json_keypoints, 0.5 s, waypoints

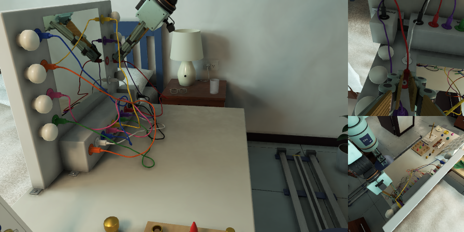R 972 -153 254, 69 0 -73, 0 100 0, 12. Camera 585 869 479, 17 -90 -41, -98 -17 -2
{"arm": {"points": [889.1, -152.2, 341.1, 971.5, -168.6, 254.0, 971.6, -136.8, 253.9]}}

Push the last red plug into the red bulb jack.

{"arm": {"points": [894.3, -152.3, 341.2, 976.8, -162.8, 254.1, 976.8, -142.7, 254.0]}}
